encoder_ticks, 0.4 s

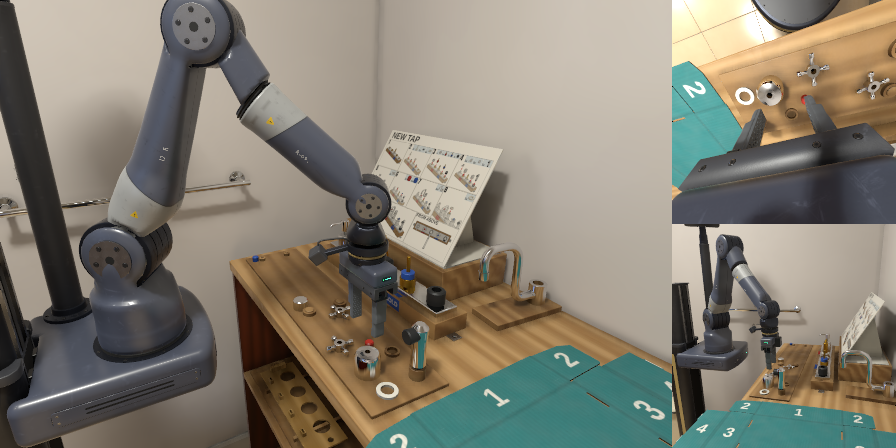R joints 30 32 100 1 48 -32, 407 -197 102, 2 1 -100, -1 100 1, 59. Torso joints 550. Base. Camera 51 -730 510, 46 82 -34, 87 -49 -1
2390,2407,3186,2062,2593,1689,59,550,0,0,2048

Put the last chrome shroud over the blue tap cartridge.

2427,2453,3185,2055,2553,1658,59,550,0,0,2048
